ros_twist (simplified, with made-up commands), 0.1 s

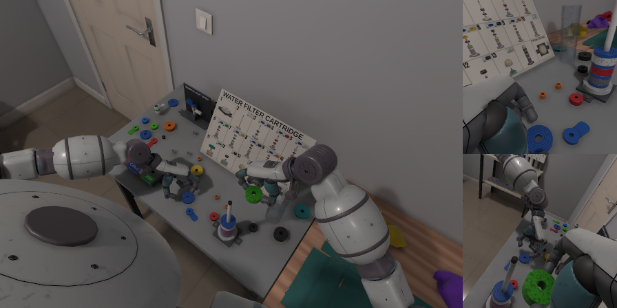R 511 -137 269, -16 6 -98, 37 93 0, 30, tips 24 24 136, 24 92 136, 9 56 79. L 544 138 39, -36 -30 -88, -64 76 0, 34, tips 24 -21 139, 24 -95 140, 9 -54 93. Base. Camera 69 -169 1063, 57 15 -81, 31 -95 4

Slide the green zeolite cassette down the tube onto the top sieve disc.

right_twist: {linear: {x: -0.101, y: 0.149, z: 0.008}, angular: {x: 0.00, y: 0.00, z: 0.00}}
right_gripper: {position: 0.014}
right_thumb: {thumb_x: 0.000, thumb_y: 0.000, thumb_z: 0.000}
right_index: {index_x: 0.000, index_y: 0.000, index_z: 0.000}
right_middle: {middle_x: 0.000, middle_y: 0.000, middle_z: 0.000}
left_twist: {linear: {x: 0.000, y: 0.000, z: 0.000}, angular: {x: 0.00, y: 0.00, z: 0.00}}
left_gripper: {position: 0.034}
left_thumb: {thumb_x: 0.000, thumb_y: 0.000, thumb_z: 0.000}
left_index: {index_x: 0.000, index_y: 0.000, index_z: 0.000}
left_middle: {middle_x: 0.000, middle_y: 0.000, middle_z: 0.000}
cmd_vel: {linear: {x: 0.000, y: 0.000}, angular: {z: 0.00}}
